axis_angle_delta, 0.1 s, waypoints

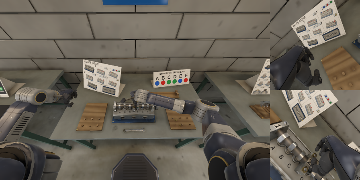R 509 11 148, 0 0 -100, 96 29 0, 11, tips 16 29 106, 18 66 108, 6 44 73, -10 40 62, -22 39 56. L 447 403 242, 0 0 -100, -100 -1 0, 20, tips 17 -22 106, 17 -72 108, 6 -43 74, -10 -40 66, -22 -39 60. Base. Head 0 49. Camera 112 2 742, 66 0 -75, 0 -100 0

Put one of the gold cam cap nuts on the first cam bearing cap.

right position: 0.0 -0.6 1.9; thumb: 0.0 -0.1 0.0; index: 0.0 0.0 0.0; middle: 0.0 0.0 0.1; ring: 0.0 0.0 0.0; little: 0.0 0.0 0.1
left position: 0.0 0.0 0.0; gripper: 2.1; thumb: 0.0 0.0 0.0; index: 0.0 -0.1 0.0; middle: 0.0 0.0 0.0; ring: 0.0 0.0 0.0; little: 0.0 0.0 0.0
base: 0.0 0.0 0.0
head: -0.3 0.0
